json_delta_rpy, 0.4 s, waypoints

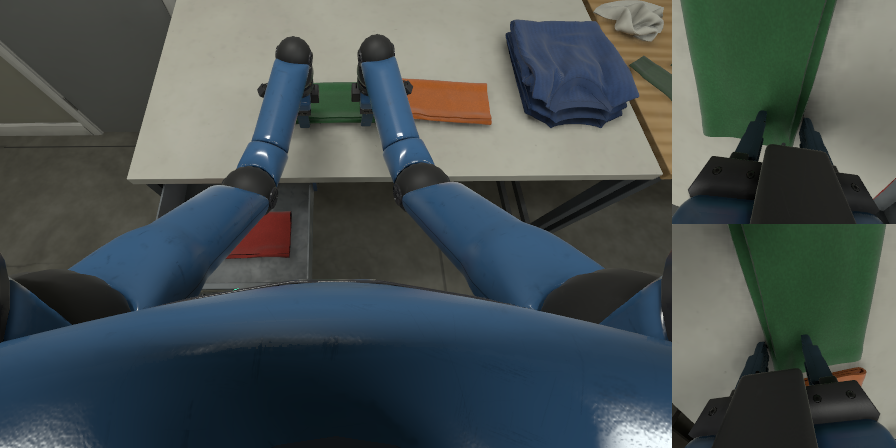R 690 -86 844, 17 0 -98, 98 2 17, 49. L 686 89 843, 17 0 -98, -98 -2 -17, 49. Base. Head 0 69. Camera 86 0 1525, 36 0 -93, 0 -100 0

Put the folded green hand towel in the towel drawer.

{"right": {"position": {"x": -0.5, "y": 0.0, "z": -4.1}}, "left": {"position": {"x": 0.6, "y": 0.1, "z": -1.8}, "rotation": {"roll": 0.0, "pitch": -0.1, "yaw": 0.0}}, "base": {"forward": 0.0, "left": -0.2, "turn_left": 0.0}}
